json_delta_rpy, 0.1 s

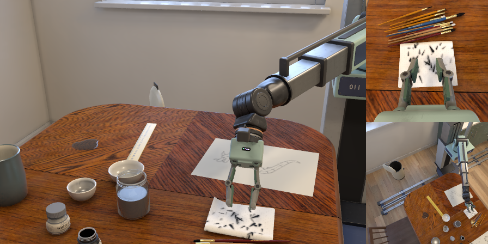R 820 -347 800, 71 3 -71, 3 -100 0, 37. Camera 1564 -257 1311, -88 -26 -40, -28 96 -1

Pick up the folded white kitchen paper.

{"arm": {"position": {"x": -0.2, "y": 0.4, "z": -1.8}}}
